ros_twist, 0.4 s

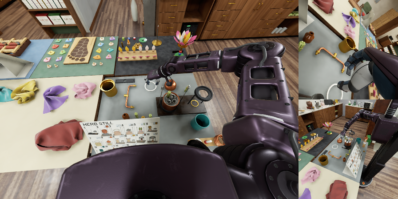R 502 -54 272, 14 -2 -99, 25 97 2, 37, tips 12 14 105, 19 64 106, 5 65 105, -8 34 56, -18 33 50. Base. Camera 117 -7 776, 47 -3 -88, -7 -100 0

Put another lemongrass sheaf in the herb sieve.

twist: {linear: {x: -0.117, y: 0.125, z: -0.085}, angular: {x: -0.01, y: -0.03, z: 0.75}}
gripper: {position: 0.037}
thumb: {thumb_x: 0.000, thumb_y: 0.000, thumb_z: 0.000}
index: {index_x: 0.000, index_y: 0.000, index_z: 0.000}
middle: {middle_x: 0.000, middle_y: 0.000, middle_z: 0.000}
ring: {ring_x: 0.000, ring_y: 0.000, ring_z: 0.000}
little: {little_x: 0.000, little_y: 0.000, little_z: 0.000}
cmd_vel: {linear: {x: 0.000, y: 0.000}, angular: {z: 0.000}}
